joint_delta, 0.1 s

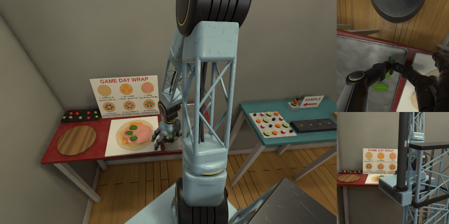R joints 37 22 14 141 -23 18 -70, 422 -179 71, -1 -3 -100, 38 92 -3, 0, tips 0 -15 175, 30 95 176, 0 9 176, -30 100 174. Torso joints 586. Base. Camera 4 154 839, 56 -43 -71, -60 -80 0

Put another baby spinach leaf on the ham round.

R501487517497516520499499t500505498i500500500m500494498r500497501
